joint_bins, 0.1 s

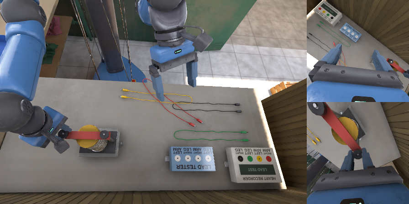R joints 1 45 60 0 -104 133, 680 -222 269, 1 0 -100, 73 -69 0, 27. L joints -12 35 101 -13 -102 -164, 684 141 425, 58 10 -81, 18 -98 1, 94. Torso joints 833. Camera 835 -9 780, -33 20 -92, 29 95 10

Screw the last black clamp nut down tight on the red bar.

128 127 129 128 128 167 0 128 128 128 128 128 128 254 128
